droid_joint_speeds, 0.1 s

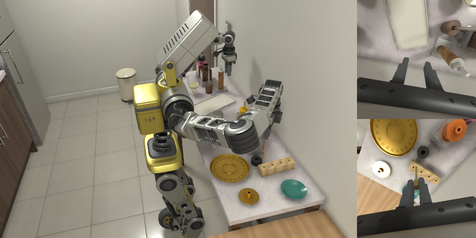R joints 131 60 -117 116 -69 89 -88, 376 -255 203, 1 1 -100, 65 76 1, 12. L joints 110 69 -101 97 98 -97 27, 428 380 172, -1 0 -100, -1 100 0, 34. Torso joints 463. Base. Camera -70 -1061 923, 10 81 -58, 98 -18 -8

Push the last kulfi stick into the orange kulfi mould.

[-0.12, -0.63, 0.34, -0.24, 0.28, -0.03, -0.17, 1.00, 0.00, 0.00, 0.00, 0.01, 0.00, 0.00, 0.01, 0.69, 0.000, 0.000, 0.000, 0.00]
